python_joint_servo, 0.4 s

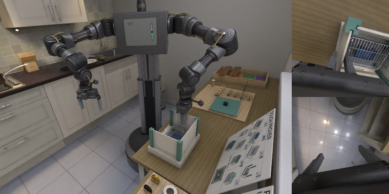R joints 80 36 -102 101 -74 -11 154, 491 -258 936, 0 0 -100, 0 100 0, 110. L joints 79 38 -121 101 -54 -15 34, 447 296 851, 0 0 -100, 89 -45 0, 22. Torso joints 864. Base. Camera 1212 241 1413, -86 -19 -47, -18 98 -6
right.servo_j([1.403, 0.624, -1.778, 1.755, -1.294, -0.188, 2.689])
right.gripper.move(0.110)
left.servo_j([1.382, 0.658, -2.116, 1.757, -0.945, -0.260, 0.586])
left.gripper.move(0.022)
torso.move(0.864)
base.move(0.000, 0.000, 0.000)

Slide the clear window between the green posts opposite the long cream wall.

left.servo_j([1.404, 0.667, -2.109, 1.785, -0.966, -0.256, 0.604])
